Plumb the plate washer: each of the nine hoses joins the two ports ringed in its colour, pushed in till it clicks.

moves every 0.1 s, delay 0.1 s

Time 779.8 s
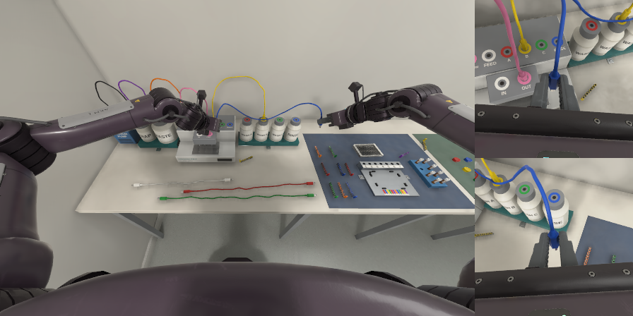C551 R587607386469572561591504542014e623548269 L476613384526572564594497465015e397551295 E500552

R486502523510505501500 L516504522510494499500
R484503531507503500500 L515505530507496499500e527506516
R483505537504502500500 L513506537504498500500
R483505540 L512505541
R485504535 L510505536
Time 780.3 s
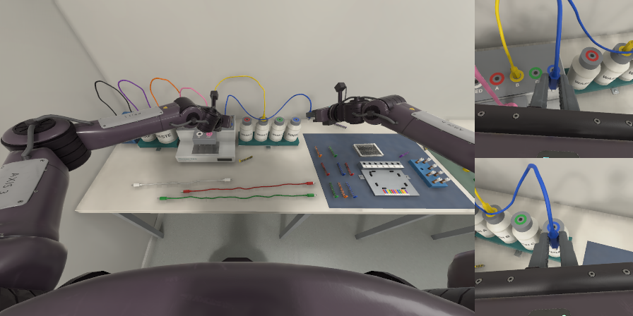C551 R580609401473560575594500535014e618552276 L485615399520561577597500474015e408555302 E500552

R488503528e474503532 L507503529
R491501518e479500524 L505501519
R494499510 L503500510
R496498503 L500499503
R498499500 L499499500
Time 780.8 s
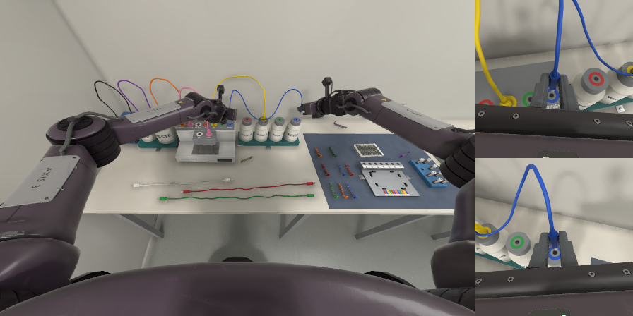C551 R574612415473560575594500534014e608553289 L489618413520560577597500474015e420558307 E500552

hold
hold
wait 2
L498499498
R498498497 L498499497
hold
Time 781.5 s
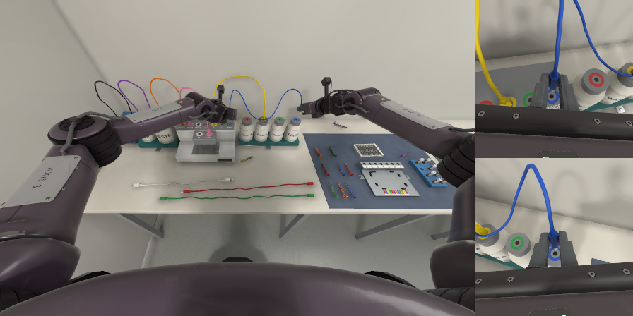C551 R574612415473560575594500534014e607553289 L489618414520560577597500474015e421558307 E500552

hold
L498499499
hold
R499502499502500501500 L499501499502500499500
R498506498505500502500 L499506498506500498500
R498512498509500503500 L499512498510500497500
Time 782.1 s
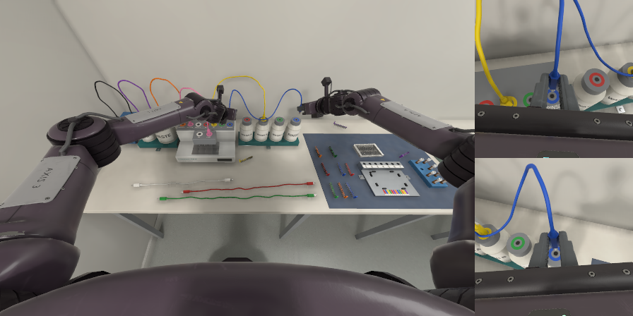C551 R574612415472559576594500534014e608554289 L489618413521560578597500474015e420558307 E500552

R498517498513500505500 L499516498513500496500e500515498
R499517498512500504500 L500517497512500496500
R499514498508500503500 L499514498508500498500
R499510498504500501500 L498511498504500499500
R498510498 L498509498
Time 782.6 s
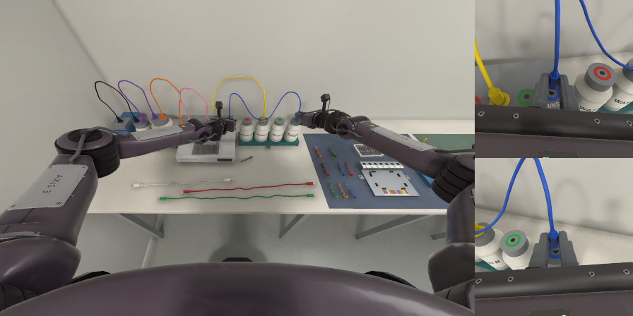C551 R574621415469543585594500534014e610563285 L489627413523543587597500474015e418565305 E500552

R498508499 L499508498500500500500
R498510498498500500500 L499507499499500501500
R499510499 L499508499498500501500
R498510499497499499500
hold
